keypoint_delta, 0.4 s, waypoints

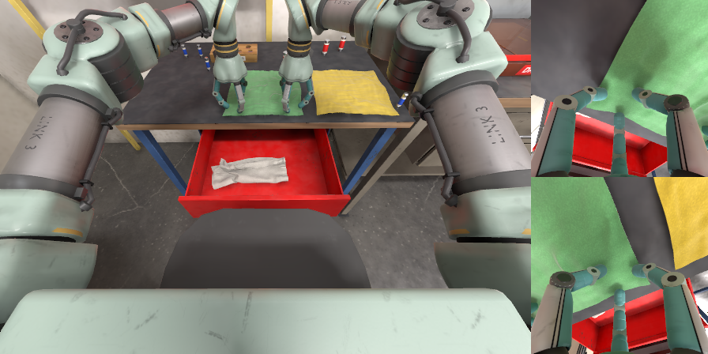R 83 364 536, 0 100 0, 50 0 -87, 42, tips 0 -29 147, 25 15 147, -25 14 147. L -101 364 536, 0 100 0, 50 0 87, 41, tips 0 29 146, 25 -14 146, -25 -15 146. Base. Head 0 55. Camera 1185, -1 83 56, 100 1 0

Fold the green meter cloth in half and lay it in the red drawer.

R500506500498500504503500497t500500499i500500500m500500500 L500504501502500503498500496t500500500i501500500m499500500 B500500500
